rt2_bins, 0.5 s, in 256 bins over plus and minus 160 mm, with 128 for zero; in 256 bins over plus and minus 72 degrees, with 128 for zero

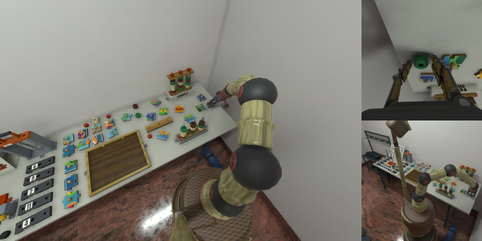R 704 -208 33, 40 14 -91, -32 95 1, 61. Base. Head -9 56. Camera 48 178 828, 55 -9 -83, -16 -99 0

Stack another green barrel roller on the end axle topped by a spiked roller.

0 128 128 128 128 128 128 192 128 128 128 128 128
